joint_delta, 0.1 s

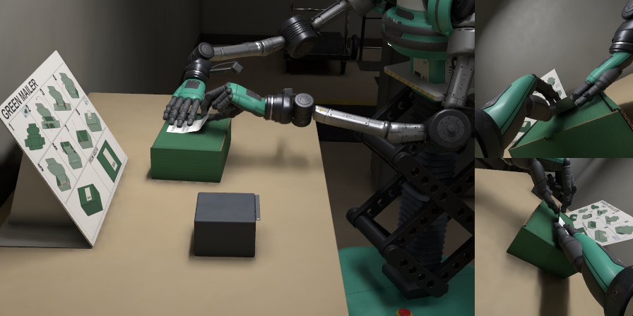R joints 58 13 -39 54 79 -54 -57, 655 -22 810, 14 26 -95, 42 85 30, 33, tips 56 104 74, 27 146 93, 4 156 99, -18 146 95, -40 123 85. L joints 24 22 -29 96 -37 -12 66, 644 82 895, 78 -30 -55, -54 13 -83, 3, tips 14 -36 125, 24 -52 125, 6 -54 124, -10 -43 56, -22 -42 51. Torso joints 231. Base. Camera 1050 1615 1446, -28 -88 -39, -96 29 2

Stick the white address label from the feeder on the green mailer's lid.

R513491482474480489516485i499490511m500490511r501494507l499500500 L509507493502509492500504t500501499i500495500m500495500r500500500l501501501 B500500500
